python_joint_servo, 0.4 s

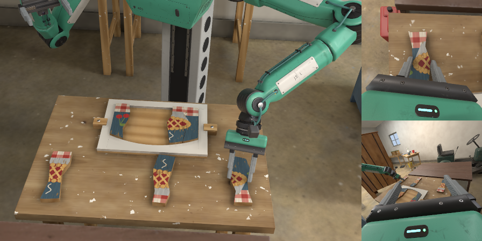R joints 16 28 7 137 -102 65 -11, 496 -179 304, 58 81 -7, 81 -58 -5, 110. L joints 99 76 -123 110 52 -48 -116, 585 484 27, 52 12 -85, 21 -98 -1, 46. Torso joints 586. Camera 1503 690 1016, -70 -30 -65, -42 90 4
right.servo_j([0.279, 0.491, 0.127, 2.394, -1.780, 1.132, -0.200])
right.gripper.move(0.110)
left.servo_j([1.727, 1.328, -2.140, 1.915, 0.908, -0.837, -2.028])
left.gripper.move(0.046)
torso.move(0.586)

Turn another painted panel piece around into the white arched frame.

right.servo_j([0.279, 0.491, 0.128, 2.393, -1.779, 1.132, -0.201])
left.servo_j([1.755, 1.311, -2.099, 1.967, 0.909, -0.978, -1.899])
left.gripper.move(0.037)
